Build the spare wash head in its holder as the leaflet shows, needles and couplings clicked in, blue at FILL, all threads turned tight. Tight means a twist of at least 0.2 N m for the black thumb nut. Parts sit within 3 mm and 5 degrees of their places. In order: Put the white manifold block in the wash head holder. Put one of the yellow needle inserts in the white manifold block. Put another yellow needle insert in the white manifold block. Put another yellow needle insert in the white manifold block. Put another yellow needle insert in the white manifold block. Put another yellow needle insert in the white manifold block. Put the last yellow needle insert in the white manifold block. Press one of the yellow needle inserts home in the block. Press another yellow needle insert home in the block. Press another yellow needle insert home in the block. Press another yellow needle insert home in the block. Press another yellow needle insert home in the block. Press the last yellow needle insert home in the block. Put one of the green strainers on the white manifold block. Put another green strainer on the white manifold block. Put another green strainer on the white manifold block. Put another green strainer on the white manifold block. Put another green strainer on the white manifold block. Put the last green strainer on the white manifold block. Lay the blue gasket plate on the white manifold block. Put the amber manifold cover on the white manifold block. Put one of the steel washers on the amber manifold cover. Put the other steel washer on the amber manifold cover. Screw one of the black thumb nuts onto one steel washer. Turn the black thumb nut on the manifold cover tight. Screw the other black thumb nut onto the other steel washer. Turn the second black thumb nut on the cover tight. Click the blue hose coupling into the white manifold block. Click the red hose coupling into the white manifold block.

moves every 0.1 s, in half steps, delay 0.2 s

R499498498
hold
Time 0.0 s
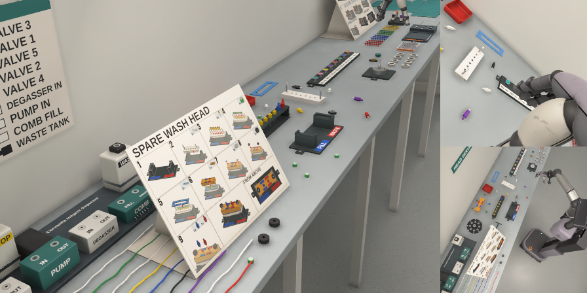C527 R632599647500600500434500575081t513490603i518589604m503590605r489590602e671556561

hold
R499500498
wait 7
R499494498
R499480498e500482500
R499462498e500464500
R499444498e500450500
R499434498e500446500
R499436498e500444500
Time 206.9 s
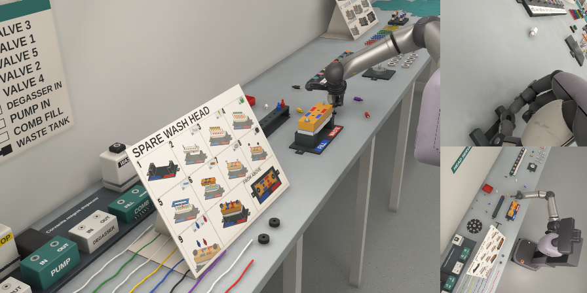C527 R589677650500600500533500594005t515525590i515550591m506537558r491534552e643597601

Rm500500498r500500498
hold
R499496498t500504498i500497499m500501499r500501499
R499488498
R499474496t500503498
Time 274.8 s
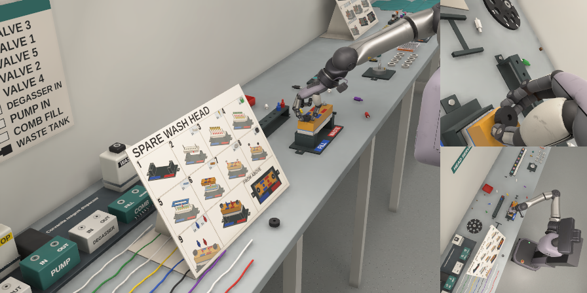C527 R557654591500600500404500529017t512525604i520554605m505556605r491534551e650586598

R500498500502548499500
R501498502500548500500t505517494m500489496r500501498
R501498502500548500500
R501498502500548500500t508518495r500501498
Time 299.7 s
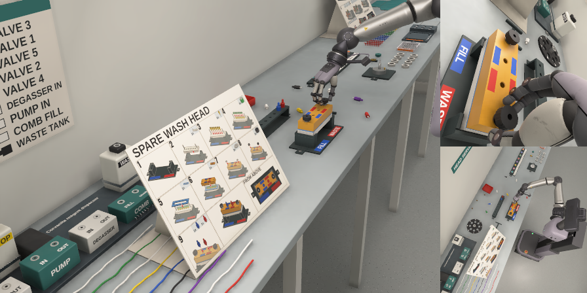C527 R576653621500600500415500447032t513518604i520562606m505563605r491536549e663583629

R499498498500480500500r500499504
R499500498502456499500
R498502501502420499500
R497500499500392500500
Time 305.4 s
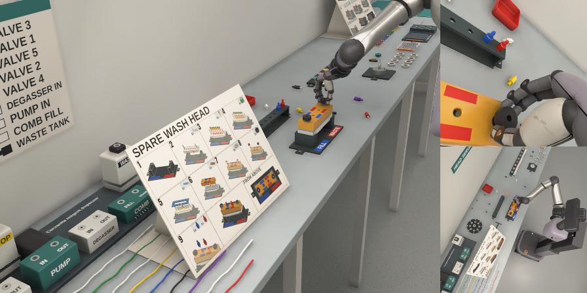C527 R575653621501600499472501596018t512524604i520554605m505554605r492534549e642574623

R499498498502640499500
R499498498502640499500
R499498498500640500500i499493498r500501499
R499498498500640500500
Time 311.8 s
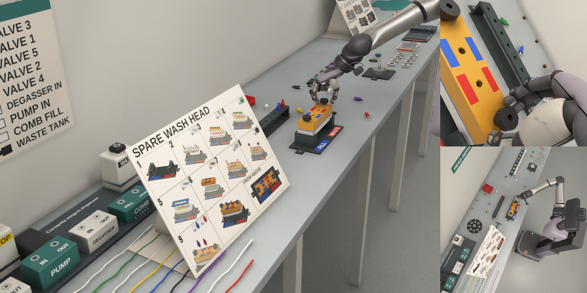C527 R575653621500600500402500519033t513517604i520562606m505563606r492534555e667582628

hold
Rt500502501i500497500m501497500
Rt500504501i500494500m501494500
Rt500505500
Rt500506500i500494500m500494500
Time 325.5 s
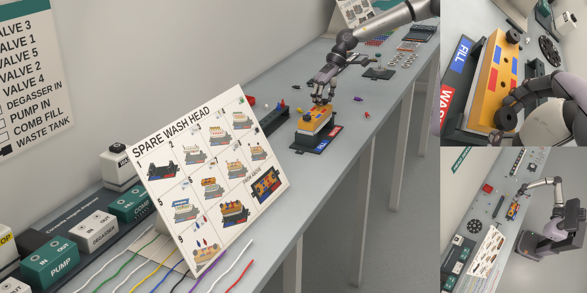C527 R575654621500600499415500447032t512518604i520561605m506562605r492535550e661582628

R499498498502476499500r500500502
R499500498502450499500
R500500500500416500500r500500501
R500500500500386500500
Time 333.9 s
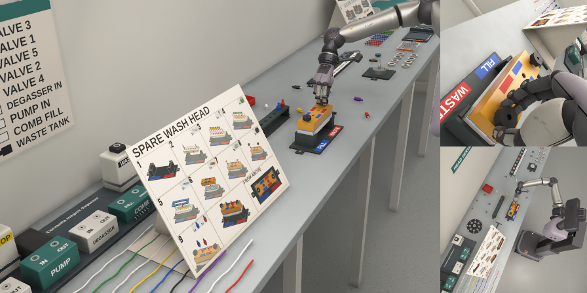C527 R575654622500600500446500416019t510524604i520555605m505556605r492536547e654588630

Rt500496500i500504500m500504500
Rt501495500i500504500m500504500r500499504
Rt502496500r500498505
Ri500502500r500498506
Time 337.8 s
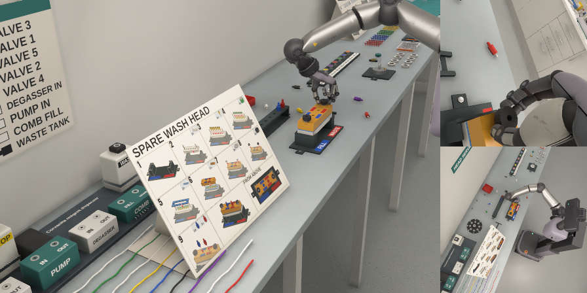C527 R575654621500600499600500505018t513524604i520554605m506556605r492534552e619584616

R499498498501544502500m499492497r500500498
R499498498500546500500t502512497m499491497r500500498
R501498497500546500500t504514496i499493498m499490497r500500498
R500498496500546500500t506516495i498492498m499489496r500501498
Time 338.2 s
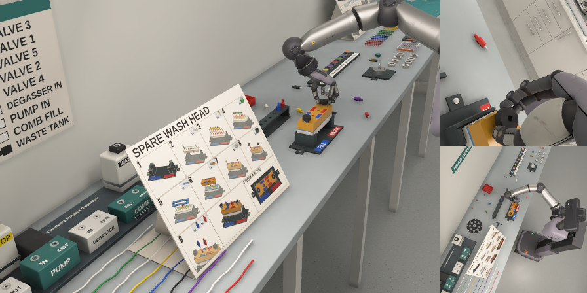C527 R575654622500600500598500483018t510525604i520553605m506556605r492534550e619585617

R499498496500548500500t507517494m499488495
R499498496500548500500r500501499
R499498496500548500500r500501499
R498498494500548500500
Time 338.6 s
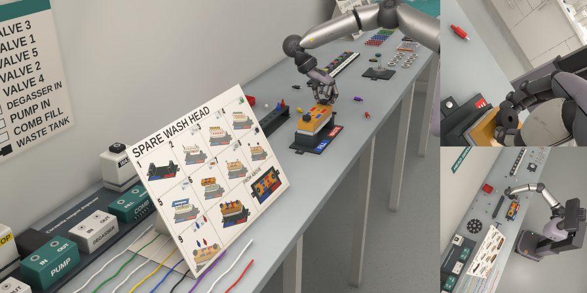C527 R575654622500600500591500458017t510525603i520553605m506556605r492535548e620587618

R498498494500548500500
R498498494501548502500t508517495i499492497r500501499
R499498496501548502500
R499498496501548502500
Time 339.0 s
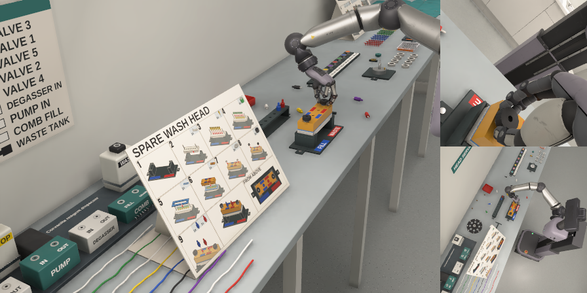C527 R575654622501600500577500436017t509525603i520553605m506557606r492536547e623588620

R499498496500544500500t509517494
R499498496500532500500
R499498496500520500500t511517494i497492497
hold
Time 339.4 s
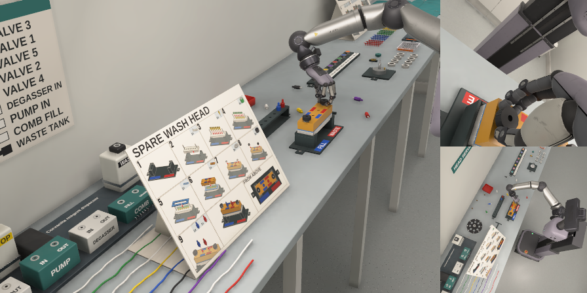C527 R575654622500600500561500421016t509525603i522552605m505556605r492537547e625588621

hold
Rt512517494
hold
R497496497500494500500
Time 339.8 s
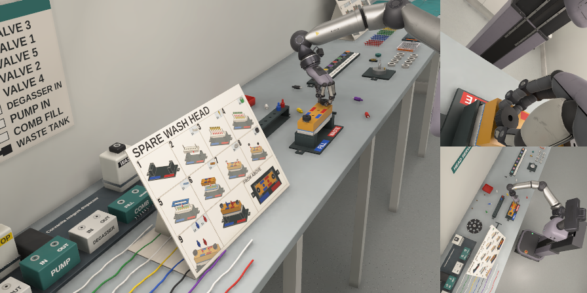C527 R575654622500600500557500418016t509525603i522552605m505556605r492537547e626588622

R497496497500484500500t513517494i497491497
R499498496500480500500t507509498i498496499m500494498
R499498496501484502500t499500500i500499500m500499500
Rt498499500i500501500m500501500
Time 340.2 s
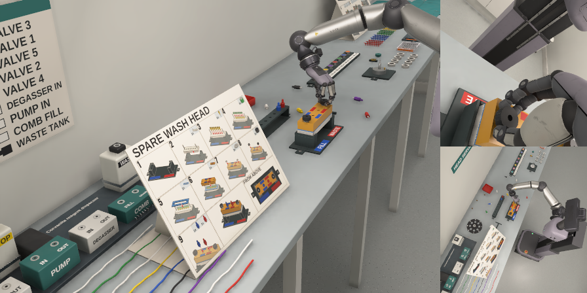C527 R575654622501600500562500421017t511525604i522553605m505556605r492537547e625588621

Rt499497500i500502500m500503500
Rt500497500i500504500m500504500
R499498496t501494500i500508500m500506500r500499502
Rt502494501i498508500m500504500r500499504
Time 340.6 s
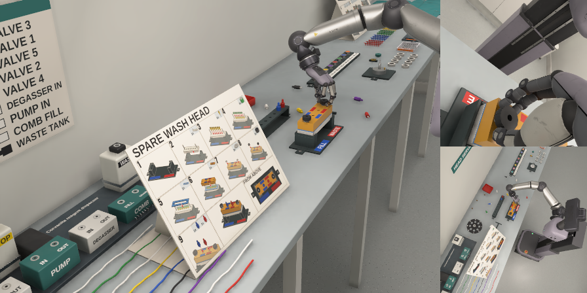C527 R575654622500600500565500424023t509522604i522556605m505560606r492537547e625588621

Rm500501500r500499505
Rt502498501i498502500r500499505
Rt501499500i499499500r500499504
R501498497500482500500t501500500r500499504
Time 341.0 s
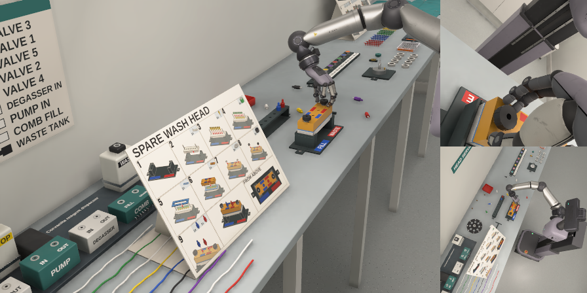C527 R575654621500600500565500424034t511516605i520563605m505563606r492535552e625588621

R501498497500448500500i500499500
R501498497500414500500
R499498498502390499500
R499498496502400499500t501506500i500495500m500494500
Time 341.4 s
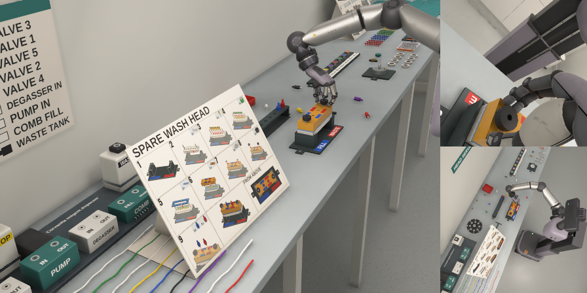C527 R575654622499600500576500435033t512516605i520562605m505562606r492534555e624588621

R499498496501432497500
Rt500506500i500495500m500494500
Rt500505500i500495500m500494500
Rt500501499i500499500m500498499
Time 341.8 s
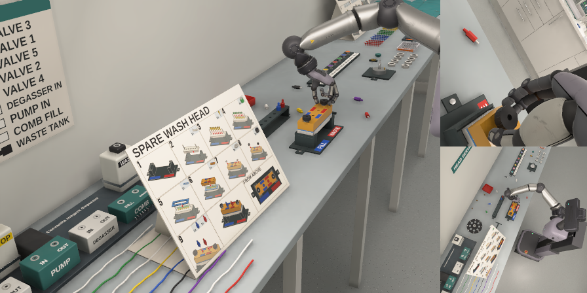C527 R575654621500600500598500480023t513522605i520557605m505557606r492534555e619586617

Rt500506498i499497499m500496498r500500499
Rt501511496i499495498m500494497r500500497
Rt501513496i499494498m500493497
R501498497500508500500m500492497
R502496499500522500500i499494499r500500498
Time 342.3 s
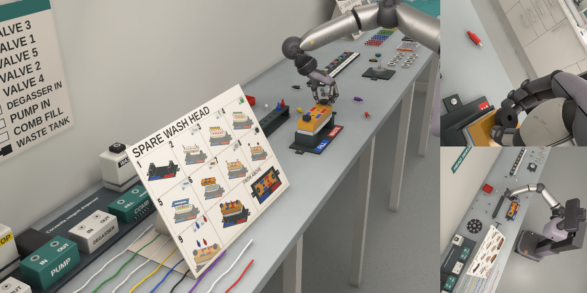C527 R575654621501600500598499482019t513524604i520556605m505556605r492534554e619586617

R502496499500534500500r500500498
R502496499501542502500t502512497r500500498
R501498497501546502500
R500498496500548500500r500500498
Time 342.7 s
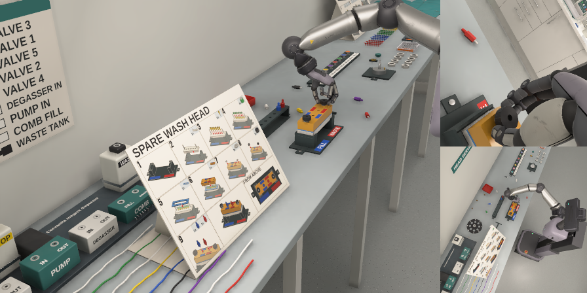C527 R575654622501600500595499470019t512524604i519555605m506556605r492534551e620587618

R499498496500548500500t503513496
R499498496500546500500t504515496m499491497r500500498
R498498494500546500500t505516495i499494498m499489496r500501498
R498498494500546500500t506516495
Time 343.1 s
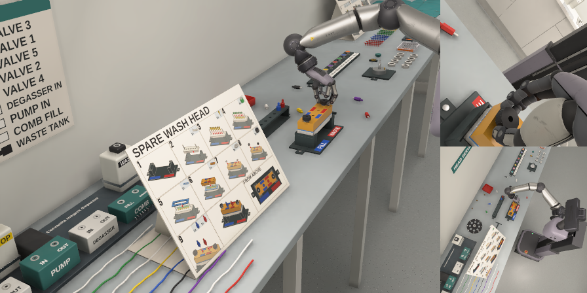C527 R575654622500600500584500446018t510525604i519554605m506557605r492534549e622588619

R498498494500548500500m499488495
R498498494501548502500r500501499
R497496493501540502500
Rt509516495m498487495
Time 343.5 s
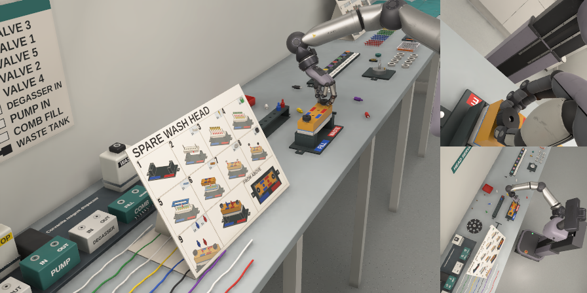C527 R575654622501600500568500426017t509526603i520552605m507557606r492535548e625588621

hold
R495498493498506501500t511517495i499496499
hold
hold
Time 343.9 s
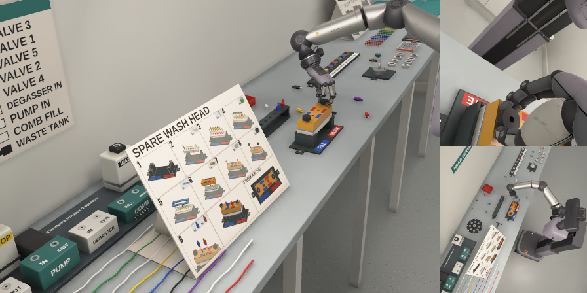C527 R576654622500600501557500418017t508525604i520552604m506557606r492536547e626588622

R495498493500490500500
R495498493501480502500t508513496i499497499m499490496
R495498493501480502500t503504499i500499500m499496499
Rt499499500i500501500m500501500
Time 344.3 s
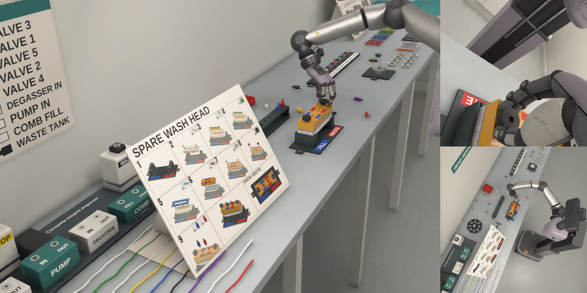C527 R575654622501600500559500419017t510525604i520552605m506557606r492536547e626588622

R495498493500494500500t499498500i500502500m500502500
R496498495t499497500i499503500m500503500
Rt499496500i499504500m500504500
Rt501494500i499507500m500505500r500499504
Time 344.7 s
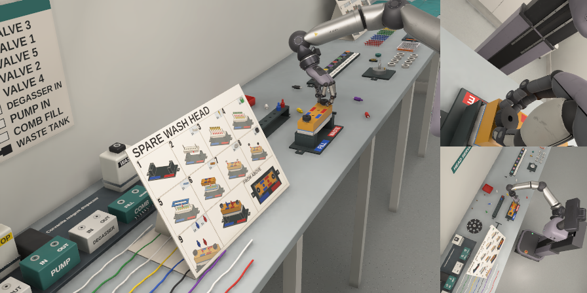C527 R575654622500600500564500424021t510523604i521555605m506559606r492536547e625588621

Rt502495501i499507500m499502500r500498505
Rt503496500m499500499r500498506
Rt502498500i500501500r500499505
R501498497500494500500
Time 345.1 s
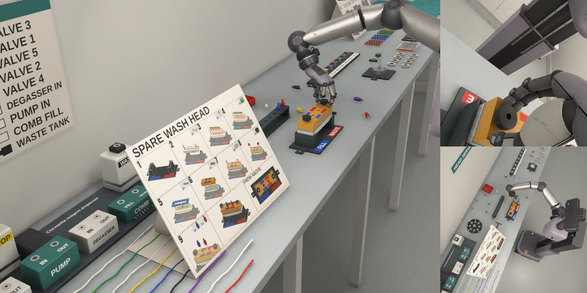C527 R574654621500600500565500424033t511518604i520563605m506563606r492534551e625588621

R501498497500466500500r500500502
R501498497500430500500
R501498497500400500500
R499498496500390500500t501504500i500496500m500496500e470478473
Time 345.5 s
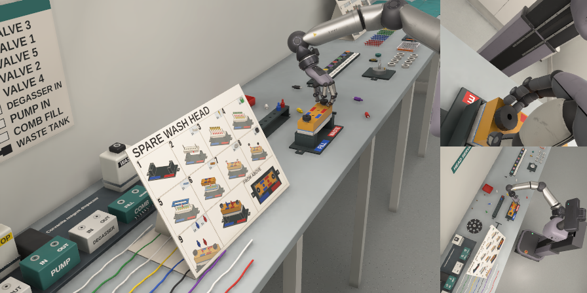C527 R575654622500600500572500430034t512516604i520563605m505562605r492534555e623588620

R499498496500416500500t501507500i500492500m500493500
R501498497502450499500t501505500i500498500m500498500
R501498497t500501500i500498500m500498500
Rt500503500i500495500m500501500
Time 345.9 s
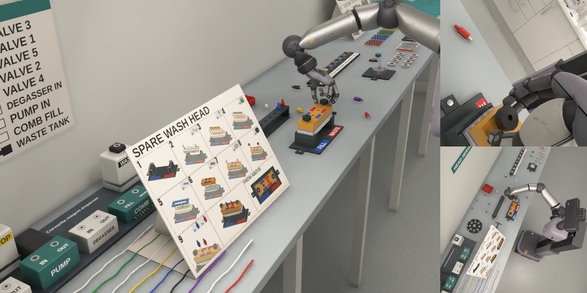C527 R575654621500600500597500476025t513521604i520558605m505558605r492534555e619585617

R499498498500500500500i500495500
Rt500504500i500496500
Rt500503499m500498499
Rt501510497i499494498m500494498r500500498
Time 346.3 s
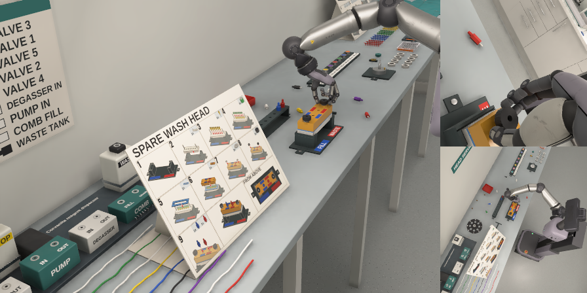C527 R575654622500600500598500482022t513523604i520556606m505559605r492534555e619585617

Rt501516495i498490497m500491497
R501498497500502500500t502517494i498489496r500500497
R501498497500514500500t501511497i499493498m500495499
R501498497500528500500r500500498
R501498497500540500500r500500498
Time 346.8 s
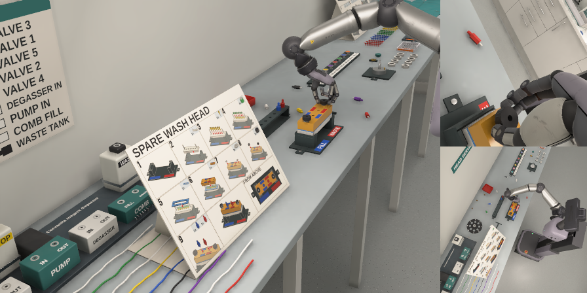C527 R575654622500600500598500481019t513525604i520555605m505557604r492534553e619585617

R500498496500544500500r500500498
R500498496500546500500t504512497i499493498r500500498
R500498496500546500500t505514496i499492498m499494498r500500498
R500498496500546500500t505515495i498491497m499492497r500501498
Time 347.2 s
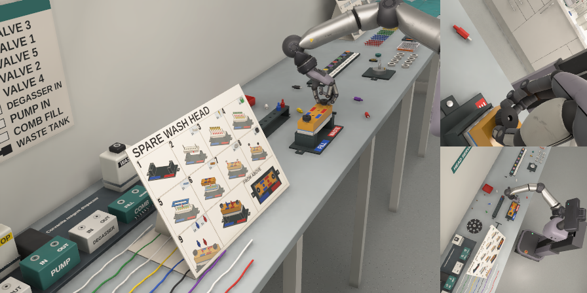C527 R575654622500600500592500461019t511525604i520555605m505557605r492534550e620586618

R500498496500546500500t505516495i498491497
R499498496500548500500
R498496494500548500500r500501499
R498496494500548500500
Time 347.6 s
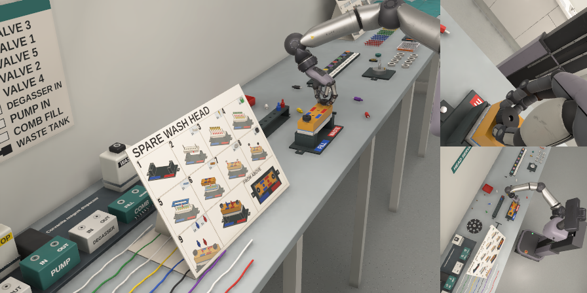C527 R575654622500600500579500439017t511526604i520553605m505557605r492535548e622587620

R497496493500544500500
R497498493501532502500t508515495i498494498m500491496r500501499
hold
hold
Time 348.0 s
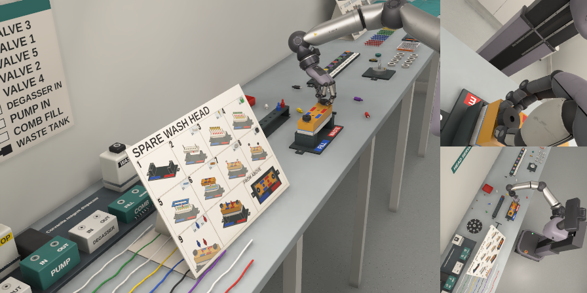C527 R575654622501600500561499421016t509526603i520551604m505558605r492535547e626587622

R494496491500504500500t510515495m499490497
hold
Rt511516495
hold
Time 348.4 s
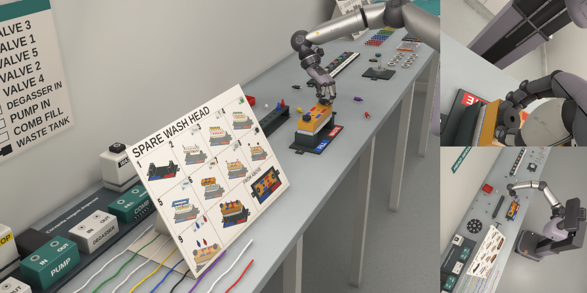C527 R575654622500600500557500418016t509526603i520551604m506558605r492536546e626587622

R495498493501494502500
R495498493501484502500
R495498493500480500500t505508498i499498499m499494498
R495498493500484500500t499500500i500499500m500500501
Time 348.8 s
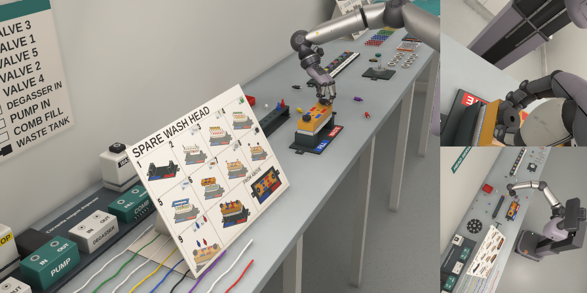C527 R575654622500600500559500419016t511526604i520551604m506558605r492536546e626587622

Rt499498500i500501500m500502500
Rt499497500i500502500m500503500
Rt500497500i500503500m500504500
Rt500492500i500508500m500507500r500499502
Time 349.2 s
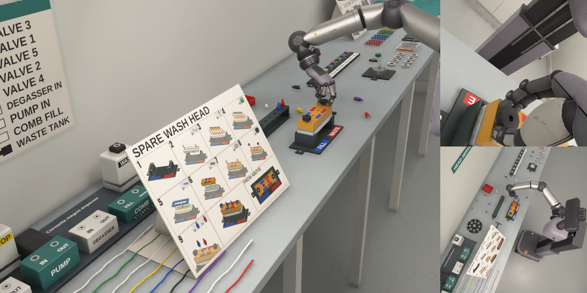C527 R575654622501600500564500423020t510524604i521553605m506559605r492536546e625587621

Rt501493500i500510500m500504500r500499504
Rt502494500i499510500m499501500r500499504
R501498497i499504500r500499505
Rr500499505
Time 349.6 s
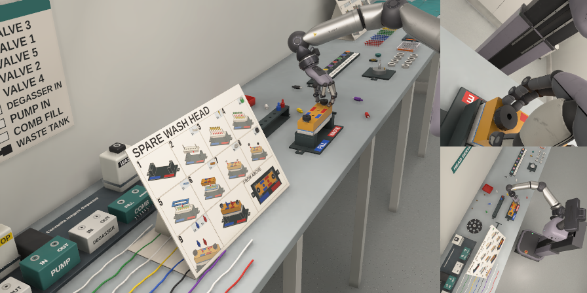C527 R575654622500600500565500424036t511516604i521564605m506565605r492535550e624587621

hold
hold
Rr500500501
R501496497t501504501i500496501m500496500
R501480497m500495500
